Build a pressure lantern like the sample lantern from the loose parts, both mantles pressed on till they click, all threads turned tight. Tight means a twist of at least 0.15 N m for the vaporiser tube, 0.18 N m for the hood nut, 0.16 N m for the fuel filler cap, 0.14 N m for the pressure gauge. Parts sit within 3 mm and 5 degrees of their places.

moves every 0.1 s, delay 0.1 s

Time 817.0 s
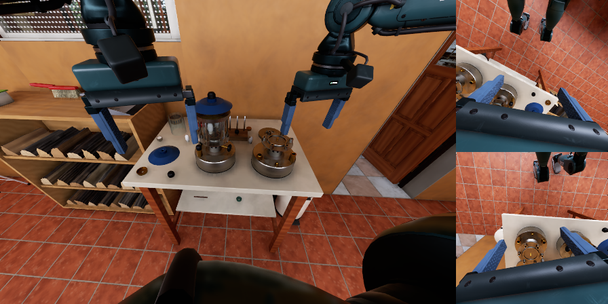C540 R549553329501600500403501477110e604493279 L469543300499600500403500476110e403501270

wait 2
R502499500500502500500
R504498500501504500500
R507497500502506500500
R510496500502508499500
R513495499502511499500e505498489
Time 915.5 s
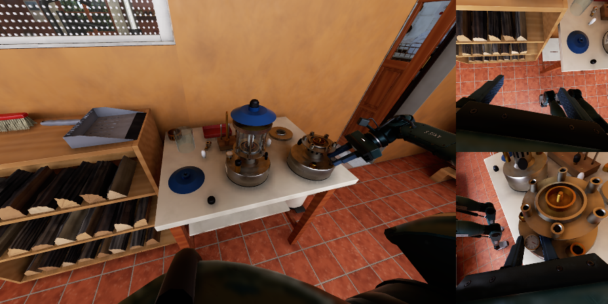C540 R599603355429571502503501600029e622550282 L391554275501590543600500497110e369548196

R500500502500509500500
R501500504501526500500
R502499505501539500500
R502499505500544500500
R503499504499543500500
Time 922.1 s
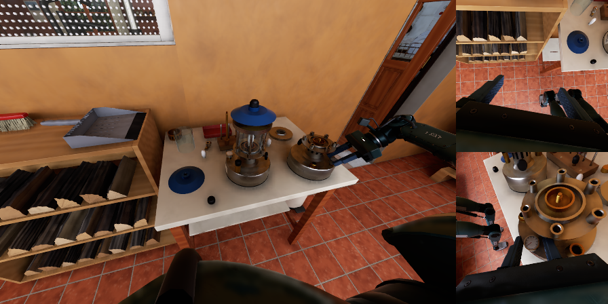C540 R599603355429570503504500600038e622551281 L391554275501591543600500497110e369548196

hold
hold
R501500502500505499500
R501500503500520499500
R502500505500536499500
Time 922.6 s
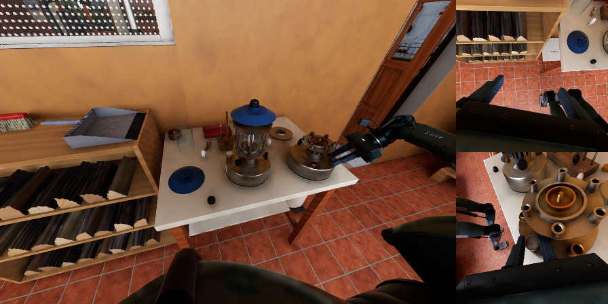C540 R599603355429570506510501600028e625549277 L391554275501591543600500497110e369548196

R502499505500543500500
R503499504500544500500
R504500504500541500500
R504500503500538500500
R502499502500526500500
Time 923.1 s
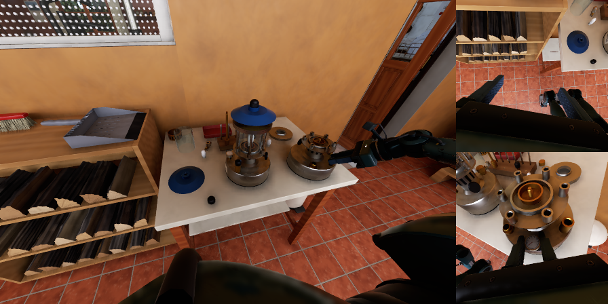C540 R600604356453571553575501566028e631536257 L391554275501590543600500497110e369548196

R501499501500511500500
hold
hold
R500499501500501500510
hold
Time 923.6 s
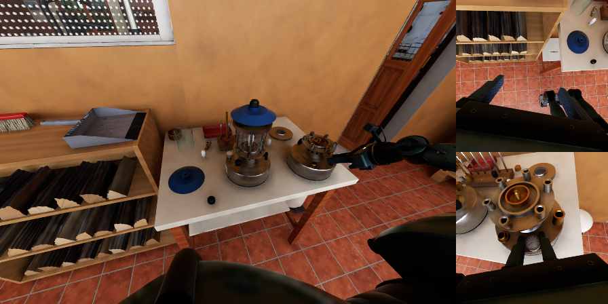C540 R600603357462571560585500553032e631534256 L391554275501591542600500497110e369548196

R500500500500500500500
hold
hold
R500501499500490500500
R499501499500477500500
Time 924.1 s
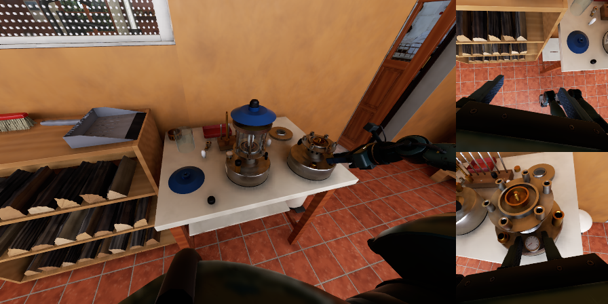C540 R601604356460571558582500557038e631535256 L391554275501590543600500497110e369548196

R498500499500467500500
R497500498500461500500
R497500497500458500500
R498500497500456500500
R499501496500460500500
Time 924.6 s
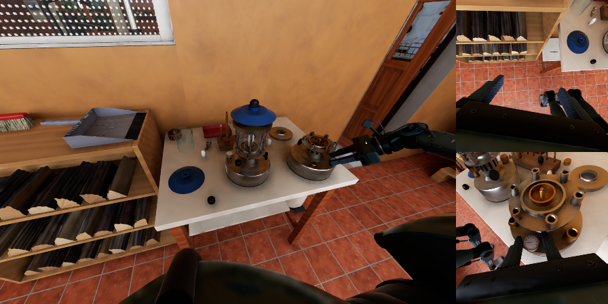C540 R600603356431570518525500597038e626548273 L391554275501590543600500497110e369548196

R499501497500476500500
R499501498
hold
hold
hold
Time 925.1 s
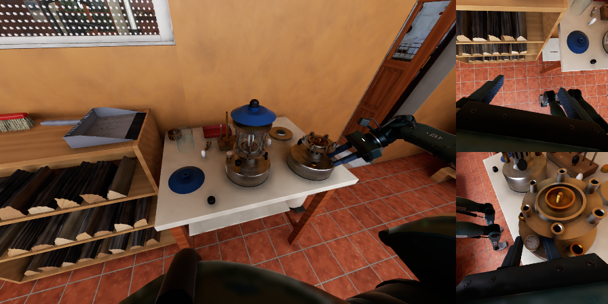C540 R599603355429570503504500600038e622552281 L391554275501591542600500497110e369548196

R500500500500500500479
hold
hold
R500500501500500500500
hold
R500500502500507500500
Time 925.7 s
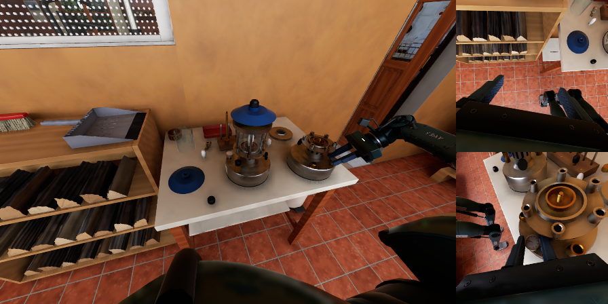C540 R599603355429570502504501600029e622552281 L391554275501590543600500497110e369548196

R501500503500519500500
R501500504500527500500
R502500504500529499500
R502499504500529499500
R502499503500530500500
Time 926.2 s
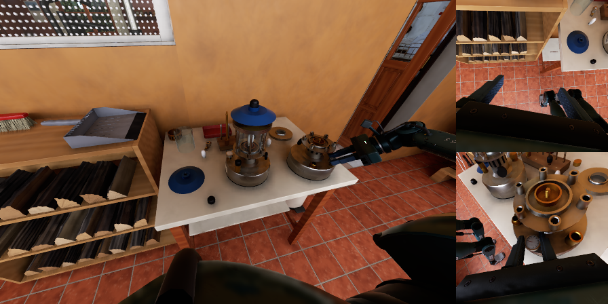C540 R599604355435571529541500591029e629543266 L391554275501590543600500497110e369548196

R502499503500530500500
R502499503500530500500
R502499502500522500500
R502499501500511501500
hold
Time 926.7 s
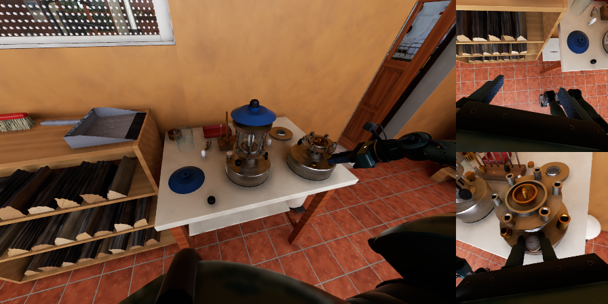C540 R600604356455571555577500563029e631535257 L391554275501591542600500497110e369548196

hold
R501499500500500500510
hold
hold
hold
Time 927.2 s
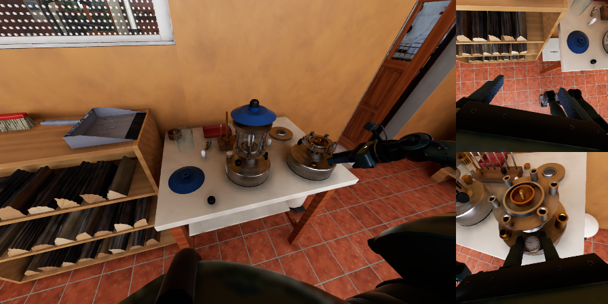C540 R600603356455570555578501563039e631535257 L391554275501591543600500497110e369548196

hold
hold
R505496494e501497492
R511490487e502494483
R514484482e501488480
R513480481500500500500e500486479
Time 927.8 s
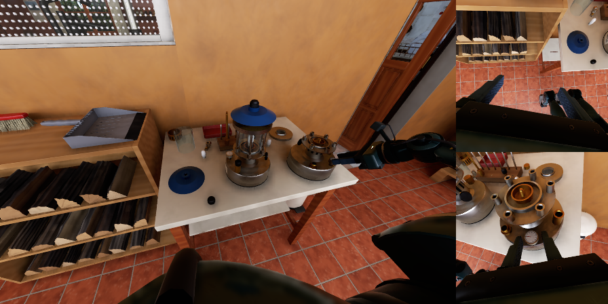C540 R604600352455570555578501563039e631533252 L391554275501590543600500497110e369548196

R500471493
R485462508
R475460516
R471460519
R470462519
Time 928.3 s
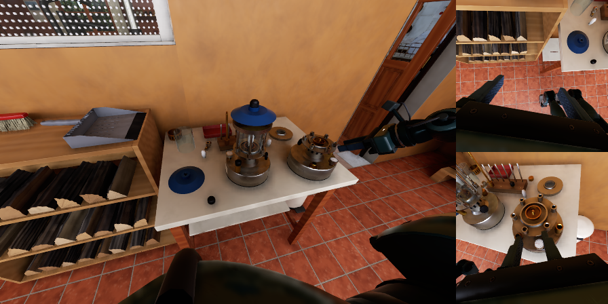C540 R597580355456571555578500562039e631529251 L391554275501591542600500497110e369548196

R471467517
R476476514
R483485510
R491493506
hold
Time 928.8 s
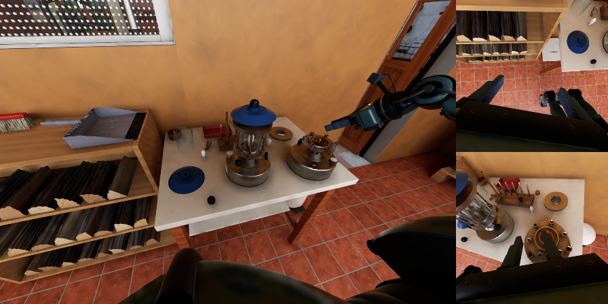C540 R586569361456571555578500562039e630533259 L391554275501591542600500497110e369548196

hold
hold
B500499501
B502496503
R500500500 B504491505
B507486508
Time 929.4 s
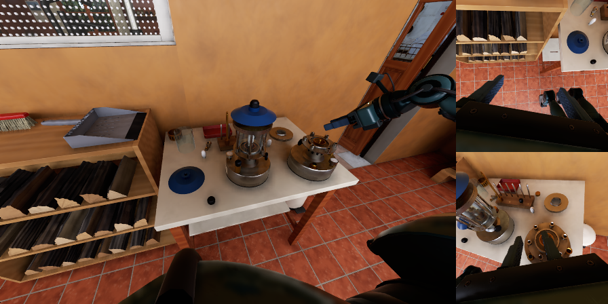C540 R586569362456571555578500562039e631534259 L391554275501590543600500497110e369548196

B509481511
B511477513
B513474515
B514471517
B515468519
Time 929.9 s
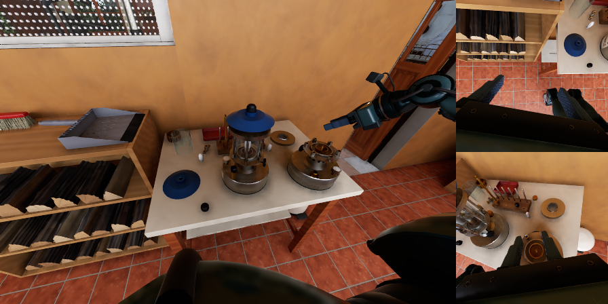C540 R586569362456571555578500562039e630534259 L391554275501590543600500497110e369548196

B517466521
B518464522
B518463522
B519462522
B519462522
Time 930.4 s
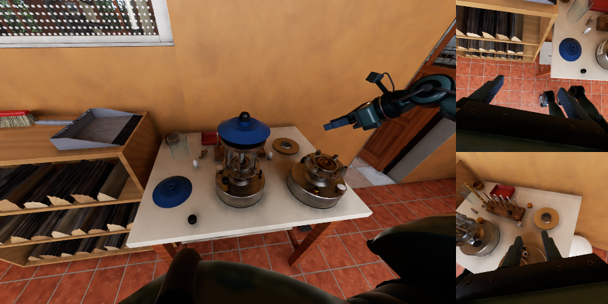C540 R586569362456571555578500563039e630534259 L391554275501590543600500497110e369548196

B518464522
B517465521
B516467520
R500500500 B515469519
B514472517
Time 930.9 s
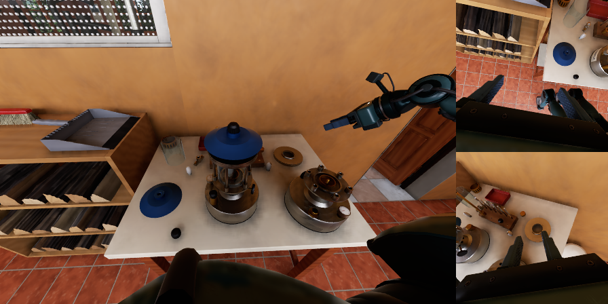C540 R586569362456571555578500563039e630534259 L391554275501591543600500497110e368548196

B512475515
B510479512
B508484510
B506488507
B503493504
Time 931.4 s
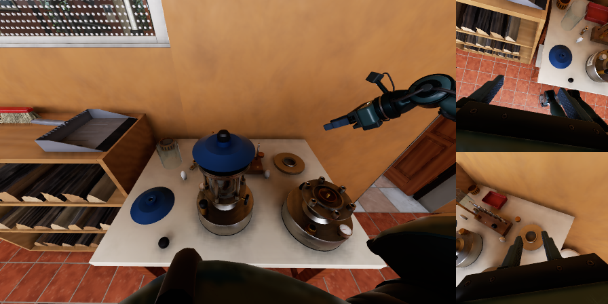C540 R586569361456571555578500563039e630534259 L391554275501591542600500497110e369548196

hold
hold
hold
hold
hold
